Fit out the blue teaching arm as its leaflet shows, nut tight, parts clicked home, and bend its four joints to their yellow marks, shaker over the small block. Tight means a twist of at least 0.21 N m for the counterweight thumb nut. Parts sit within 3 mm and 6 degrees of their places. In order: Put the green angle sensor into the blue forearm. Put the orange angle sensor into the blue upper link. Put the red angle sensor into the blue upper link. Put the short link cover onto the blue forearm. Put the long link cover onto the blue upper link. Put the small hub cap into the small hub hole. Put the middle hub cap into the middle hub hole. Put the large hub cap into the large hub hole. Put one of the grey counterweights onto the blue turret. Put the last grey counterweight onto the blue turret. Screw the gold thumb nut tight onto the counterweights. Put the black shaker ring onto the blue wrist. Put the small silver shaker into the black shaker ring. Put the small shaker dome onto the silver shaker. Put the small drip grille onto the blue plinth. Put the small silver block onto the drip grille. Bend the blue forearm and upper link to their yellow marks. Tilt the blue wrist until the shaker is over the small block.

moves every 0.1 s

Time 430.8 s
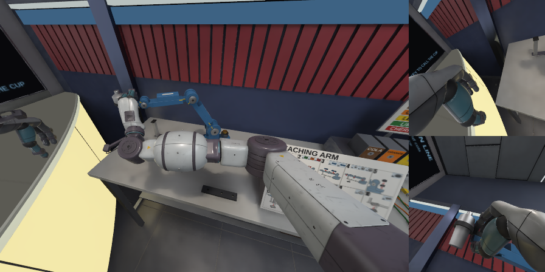C538 R417567391472519594504402521025t519534653i530578654m506581654e546582326 L344592346501600500546499411058t521481653i530403655m505402654e325547211 E503539

R502493500497500512500i499483494m500489496
R502494500496500514500t508531489i499484494
R503493500496500515500e492512495
R503493500496500516500t509532489e491509495
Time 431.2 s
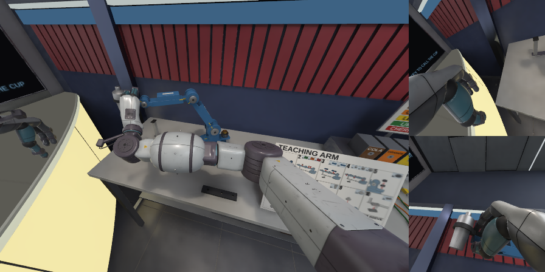C538 R417564391469518593521406526025t518534653i530578654m506581654e544586324 L344592346501600500546499411058t521481653i530403655m505402654e325547211 E503539

R504493501496500516500e491502498
R504493501495500516500e492496501
R505494501495500516500e492498501
R505494501495501516500t509532489e493497501
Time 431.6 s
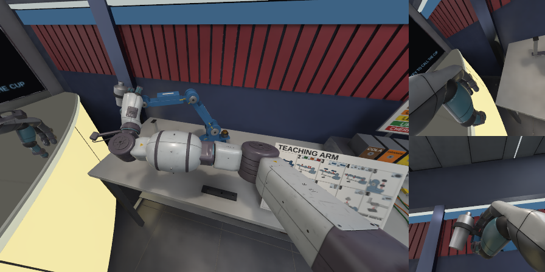C538 R419562392464516592541414531025t519534653i530578654m506581654e541586324 L344593346501600500546499411058t521481653i530403655m505402654e325547211 E503539

R505495501496501516500e493495501
R505495501496501515500e494500499
R505496501496500514500t509532489e493514494
R505497501496500512500e494518492
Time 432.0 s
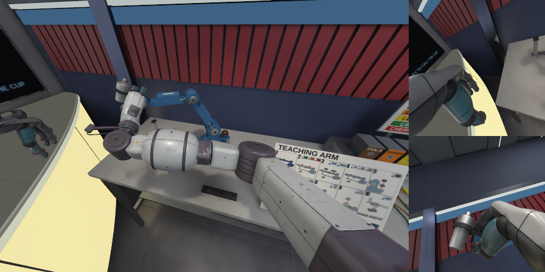C538 R420560392461514591558427535025t519534653i530578654m506581654e539587324 L344593346501600500546499411058t521481653i530403655m505402654e325547211 E503539

R505497501496500511500t510532489
R505498501497500509500
R504500501498500507500
R502505500499501502500
